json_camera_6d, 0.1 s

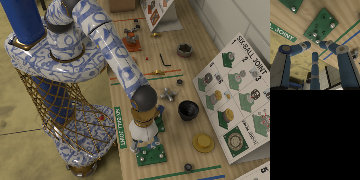R 28 190 852, 2 67 74, 33 70 -63, 25, tips 0 -20 146, 18 10 147, -18 10 147. Base. Camera 867, 0 -64 -77
{"arm": {"position": [0.028, 0.190, 0.852], "rotation": [0.944, -0.254, 0.209, 0.328, 0.700, -0.634], "gripper": 0.025, "thumb": [0.000, -0.020, 0.146], "index": [0.018, 0.010, 0.147], "middle": [-0.018, 0.010, 0.147]}, "base": [0.000, 0.000, 0.000]}

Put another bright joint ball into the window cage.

{"arm": {"position": [0.026, 0.215, 0.865], "rotation": [0.940, -0.262, 0.217, 0.340, 0.713, -0.613], "gripper": 0.025, "thumb": [0.000, -0.021, 0.147], "index": [0.018, 0.011, 0.147], "middle": [-0.018, 0.011, 0.147]}, "base": [0.000, 0.000, 0.000]}
